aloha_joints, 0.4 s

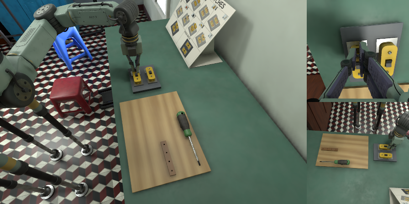R joints -85 95 77 113 -100 -100 59, 617 210 55, 1 -1 -100, 100 4 1, 5. Torso joints 546. Camera 650 -358 552, 5 58 -81, 99 -11 -2
[-1.486, 1.651, 1.344, 1.972, -1.740, -1.738, 1.025, 0.05, 0.546]

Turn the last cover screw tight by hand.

[-1.487, 1.649, 1.344, 1.973, -1.738, -1.737, 1.035, 0.17, 0.546]
